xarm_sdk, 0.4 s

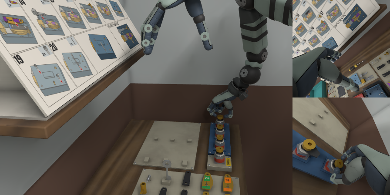R 323 -517 853, -1 0 -100, 91 -41 -1, 16, tips 14 19 90, 14 60 91, 5 36 62, -9 34 55. L 487 21 1233, 0 0 -100, -100 0 0, 81, tips 13 10 103, 18 -89 104, 3 -89 105, -11 -90 102. Base. Camera 494 501 1320, 10 -93 -34, -99 -9 -6
right.set_servo_cartesian([322.9, -516.9, 853.2, -179.4, 0.2, 65.9])
right.set_gripper_position(172)
right.move_thumb(14.3, 19.2, 90.4)
right.move_index(14.4, 59.9, 91.4)
right.move_middle(5.1, 36.4, 62.2)
right.move_ring(-8.7, 34.1, 55.0)
left.set_servo_cartesian([486.8, 20.7, 1233.3, 179.9, 0.1, -90.0])
left.set_gripper_position(850)
left.move_thumb(12.6, 10.3, 103.3)
left.move_index(17.7, -89.0, 104.3)
left.move_middle(3.3, -89.5, 105.3)
left.move_ring(-10.6, -90.1, 102.1)
base.move(0.0, 0.0, 0.0)

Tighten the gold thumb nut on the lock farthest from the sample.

right.set_servo_cartesian([323.8, -516.6, 852.6, -180.0, -0.2, 92.3])
right.set_gripper_position(88)
right.move_thumb(14.3, 24.2, 90.4)
right.move_index(14.4, 53.6, 91.4)
right.move_middle(5.2, 36.3, 62.4)
right.move_ring(-8.7, 34.0, 54.5)
left.set_servo_cartesian([487.1, 20.5, 1233.1, 179.8, 0.1, -90.0])
base.move(-0.1, 0.0, 0.0)
